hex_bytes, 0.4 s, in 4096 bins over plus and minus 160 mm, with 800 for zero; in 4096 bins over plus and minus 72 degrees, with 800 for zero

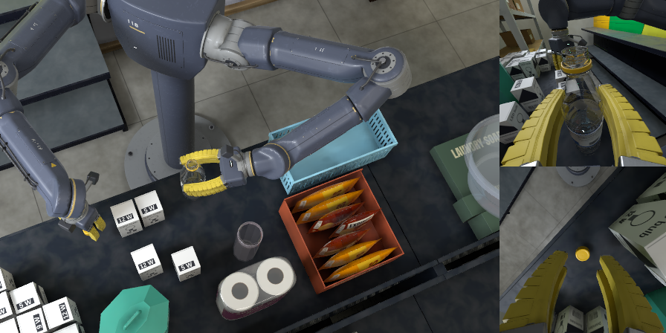R -304 1451 384, 0 100 0, 89 0 -45, 53. L -49 1355 494, -96 25 -13, -14 -2 99, 54. Camera 1500, 8 93 36, 100 -9 0

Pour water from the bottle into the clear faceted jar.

84286E3BF79B8208966EF89C6E46A187C8336AC952
